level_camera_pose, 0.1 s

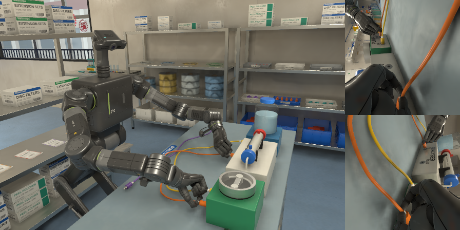R 76 562 753, 49 83 -26, 48 0 88, 0, tips 19 37 106, 20 52 108, 7 45 62, -10 43 56, -22 42 51. L 253 560 1096, 65 67 -35, 48 0 88, 0, tips 18 -37 105, 19 -52 107, 7 -45 63, -10 -43 56, -22 -41 51. Base. Camera 590, -1 31 95, 100 3 0
R519640438549583474548500588000t500500500i500500500m500500500r500500500l500500500 L563640524565567465548500588000t500500500i500500500m500500500r500500500l500500500 B500500500

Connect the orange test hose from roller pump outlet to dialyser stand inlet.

R521640437t500510495i501490494m500499501l500499500 L565640523565567465548500588000t501490495i502509495r499500500
